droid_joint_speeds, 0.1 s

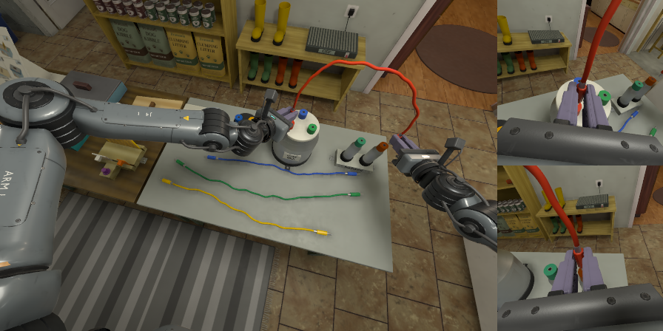R joints 94 70 -122 104 7 -20 -88, 653 -351 214, 90 21 -37, 23 -97 0, 14. L joints 93 32 -111 106 -7 -41 -74, 633 -8 258, 81 -46 -37, -50 -87 0, 14. Torso joints 580. Base. Camera 219 15 731, 41 11 -91, 25 -97 0

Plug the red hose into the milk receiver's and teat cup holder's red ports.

[0.00, 0.00, 0.00, 0.00, 0.00, 0.00, 0.00, 1.00, 0.00, 0.00, 0.00, 0.00, 0.00, 0.00, 0.00, 1.00, 0.000, 0.000, 0.000, 0.00]
